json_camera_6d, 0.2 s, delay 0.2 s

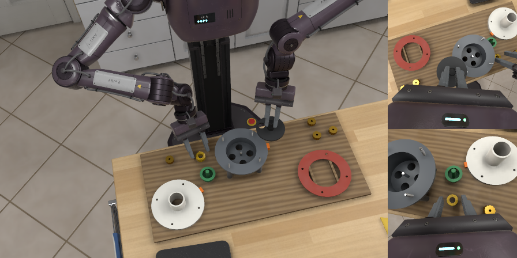R 16 70 1504, 30 84 44, -90 40 -16, 44. L 234 -21 1405, -2 84 54, -97 -15 19, 14. Base. Camera 1366, -8 -52 -85
{"right": {"position": [0.016, 0.070, 1.504], "rotation": [0.314, 0.351, -0.882, -0.901, 0.404, -0.160], "gripper": 0.044}, "left": {"position": [0.234, -0.021, 1.405], "rotation": [-0.236, 0.518, -0.822, -0.971, -0.146, 0.187], "gripper": 0.014}, "base": [0.000, 0.000, 0.000]}

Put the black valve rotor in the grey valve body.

{"right": {"position": [0.017, 0.071, 1.504], "rotation": [0.314, 0.352, -0.882, -0.901, 0.404, -0.160], "gripper": 0.044}, "left": {"position": [0.196, -0.003, 1.397], "rotation": [-0.619, 0.365, -0.695, -0.754, -0.522, 0.398], "gripper": 0.000}, "base": [0.000, 0.000, 0.000]}
